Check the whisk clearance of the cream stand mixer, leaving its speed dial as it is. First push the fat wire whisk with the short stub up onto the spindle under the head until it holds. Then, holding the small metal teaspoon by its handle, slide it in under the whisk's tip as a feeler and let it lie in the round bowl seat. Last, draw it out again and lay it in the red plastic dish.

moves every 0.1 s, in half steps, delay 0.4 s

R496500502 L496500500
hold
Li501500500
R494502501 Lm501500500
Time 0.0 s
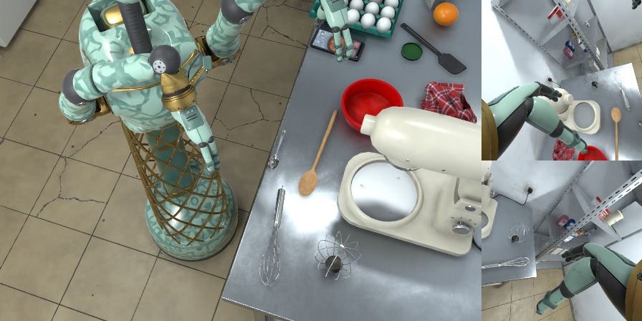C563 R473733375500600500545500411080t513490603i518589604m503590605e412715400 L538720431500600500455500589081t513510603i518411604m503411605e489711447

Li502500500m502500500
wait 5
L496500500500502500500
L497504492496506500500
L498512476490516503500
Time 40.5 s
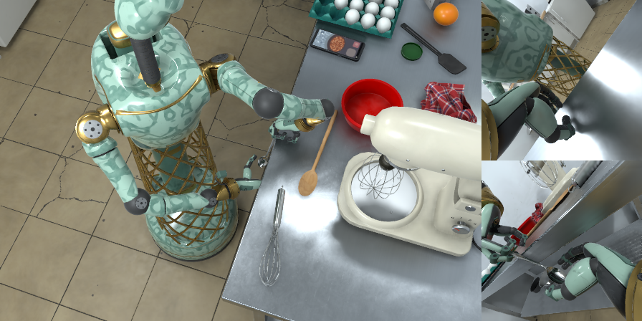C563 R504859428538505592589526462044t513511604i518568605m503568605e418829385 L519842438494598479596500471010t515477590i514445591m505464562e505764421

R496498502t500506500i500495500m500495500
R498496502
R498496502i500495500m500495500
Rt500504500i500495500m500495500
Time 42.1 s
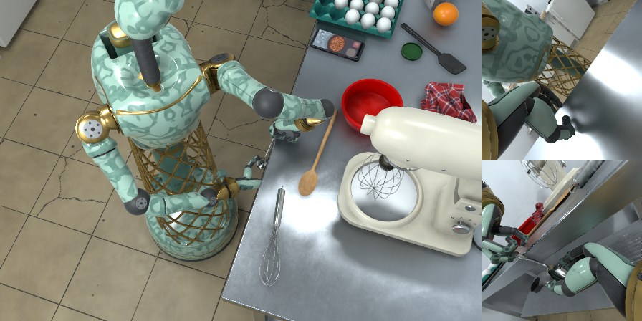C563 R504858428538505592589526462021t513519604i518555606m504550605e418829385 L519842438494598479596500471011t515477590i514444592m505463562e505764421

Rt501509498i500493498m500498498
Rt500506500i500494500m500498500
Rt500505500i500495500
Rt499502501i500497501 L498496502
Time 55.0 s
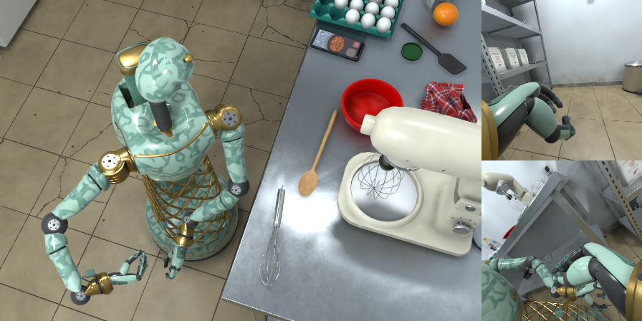C563 R413882363538505592589526462000t512535604i518542605m503541605e356854378 L421945366441573466476524594010t515477590i514445592m505463562e484892423

R500538502e504542498 L500538502e500540498
R500542504e504544496 L500542502e496542500
R502542504e504544496 L500542502e496540500
R502538502e504542496 L500540502e498540498
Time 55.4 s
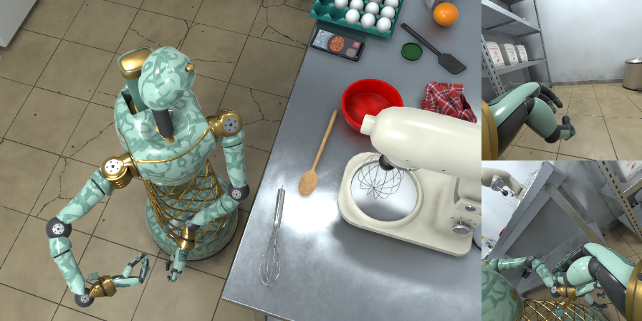C563 R413890363538505592589526462000t512535604i518542605m503541605e356860377 L421954366441573466476524594010t515477590i514445592m505463562e484899423

R500538502e504542498 L500540502e500540498
R500542504e504544498 L500542502e498542500
R500540504e504542498 L500540502e500540500
R500540502e504542498 L500540502e500540500
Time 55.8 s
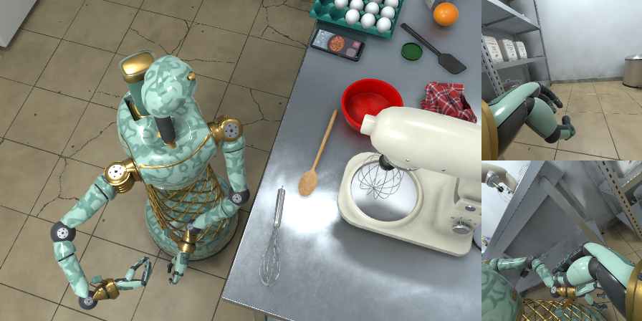C563 R413900363538505592589526462000t512535604i518542605m503541605e356872377 L421964366441573466476524594010t515477590i514445592m505463562e484910423

R500542502e504544496 L502542502e498542500
R500540502e504544498 L502540502e498540500
R500534502e502540498 L500534500e500538498
R500528504e500538500 L500528500e504536496
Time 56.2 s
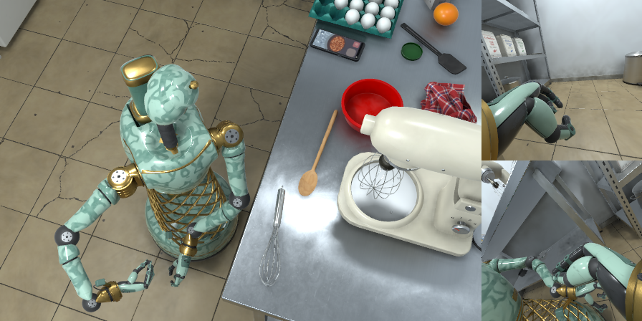C563 R413909363538505592589526462000t512535604i518542605m503541605e356881377 L421973367441573466476524594010t515477590i514445592m505463562e484919423

R502522504e500532500 L500522502e504528496
R502516502e504520498 L502516502e500518498
R500510502e504510496 L502510502e498510500
Le498504500
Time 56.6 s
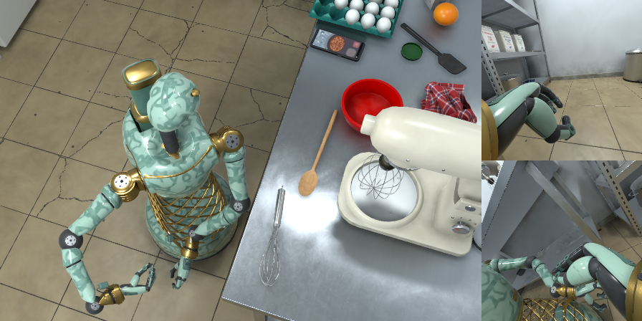C563 R413917363538505592589526462000t512535604i518542605m503541605e356890378 L421981367441573467476524594010t515477590i514445592m505463562e485928423

hold
L500500500
hold
hold
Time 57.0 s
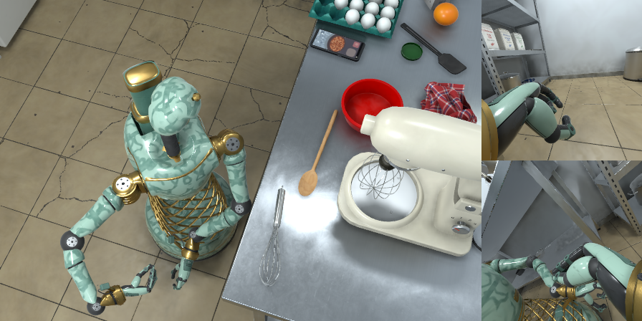C563 R413920363538505592589526462000t512535604i518542605m503541605e356892378 L421983367441573466476524594010t515477590i514445592m505463562e485930422

L500502502
R500508504e504510498 L500508502e498508500
R500518504e504520498 L500518502e498520500
R500530502e504532498 L500530502e500530500
R502540502e504540496 L500540500e498538500
R502548502e506546495 L500548500e494544501
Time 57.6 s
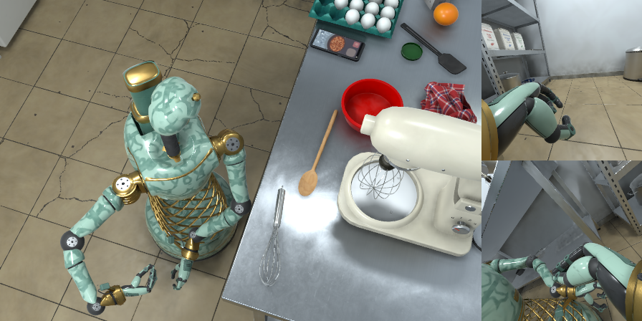C563 R413920363538505592589526462000t512535604i518542605m503541605e356893378 L421983367441573466476524594010t515477590i514445592m505463562e485931422

R500550502e506546495 L500550502e494546503
R500546502e504544496 L500548502e496544502
R500542502e504544498 L500542502e498542500
R500540502e504544498 L500540502e498542500
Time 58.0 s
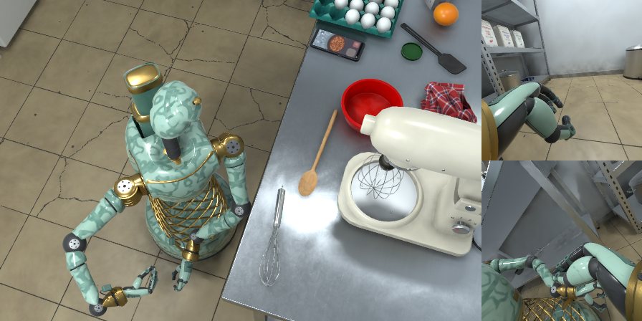C563 R413928363538505592589526462000t512535604i518542605m503541605e356901378 L421991366441573467476524594010t515477590i514445592m505463562e484939423

R500540502e504542498 L500542500e498542500
R500542502e502544498 L500542500e498542500
R500542502e502544498 L500540502e500542500
R500540504e502542498 L502540502e500542500
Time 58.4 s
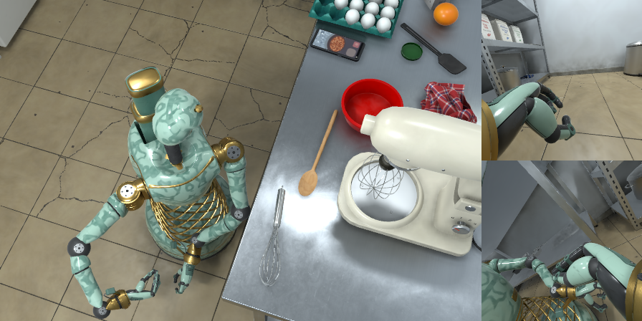C563 R413938363538505592589526462000t512535604i518542605m503541605e356911377 L421999367441573466476524594010t515477590i514445592m505463562e484949423

R500538504e502542498 L502540500e500540498
R500540502e504544498 L500542500e498542498
R500542502e504544498 L500542502e498542500
R500540502e504542498 L500538502e500540500
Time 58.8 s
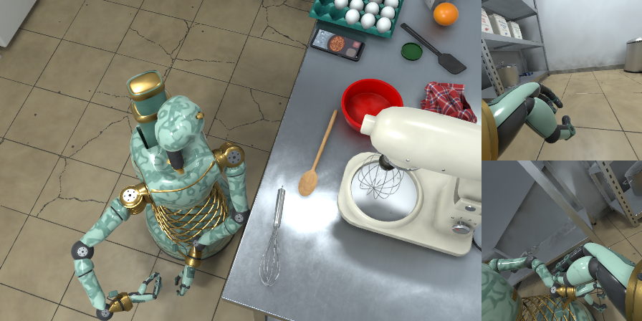C563 R413947363538505592589526462000t512535604i518542605m503541605e356920377 L421999367441573466476524594010t515477590i514445592m505463562e484958423

R500538502e504542498 L500538500e500540500
R502538502e502542498 L500540500e500540498
R502532502e500542500 L500534502e504538498
R500520502e500532500 L500522502e506528497
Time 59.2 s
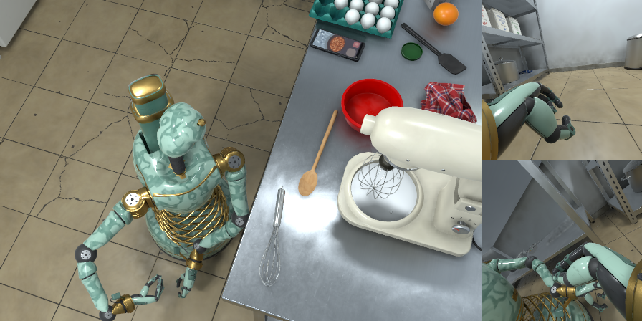C563 R413957364538505592589526462000t512535604i518542605m503541605e356929377 L421999367441573466476524594010t515477590i514445592m505463562e484967423

R500510502e502516500 Le502514498
hold
hold
hold
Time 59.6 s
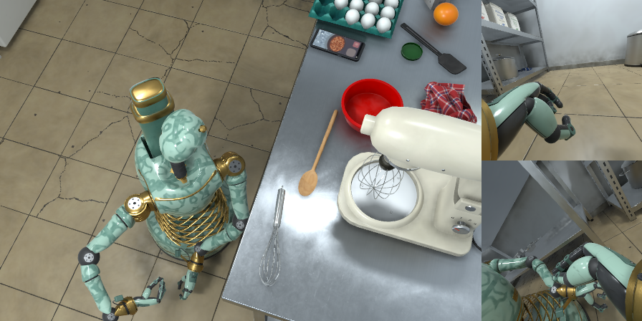C563 R413964363538505592589526462000t512535604i518542605m503541605e356937378 L421999367441573467476524594010t515477590i514445592m505463562e485975422

hold
L515506507502498496500
L535510513505494493500
L560516520507488489500
L579524528509482485500
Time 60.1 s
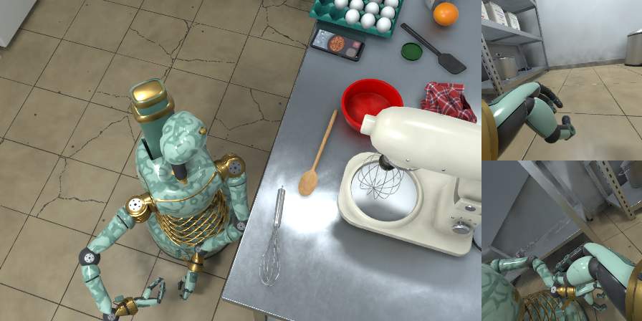C563 R413965363538505592589526462000t512535604i518542605m503541605e356938378 L421999367441573466476524594010t515477590i514445592m505463562e485976422

L589528531510480483500e548500521
L596528533510480483500e549500525
L596528533512480483500e545496524
L596530533512480483500e541494524
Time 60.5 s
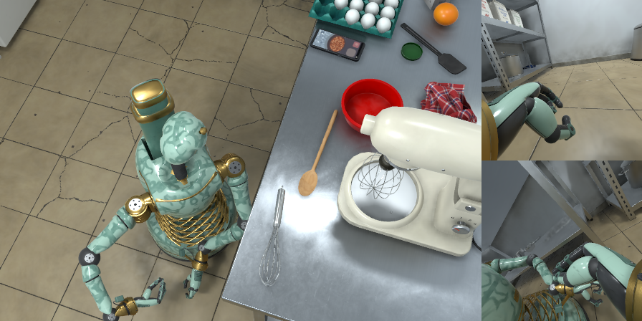C563 R413965363538505592589526462000t512535604i518542605m503541605e356938378 L431999370448578466472522593010t515477590i514445592m505463562e493975424

L596530533512480483500e537496525
L594530533510480483500
L596530533510480481500
L594528533512480481500
